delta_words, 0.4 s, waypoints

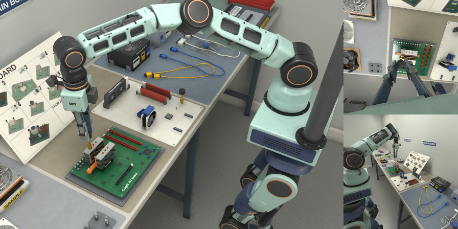R -244 807 789, 1 100 1, 12 -1 99, 24. Base. Camera 1008, 1 68 73, 100 -2 0

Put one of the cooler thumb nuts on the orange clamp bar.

R left 8 down 64 near 24 ccw 8 close 12 B500500500
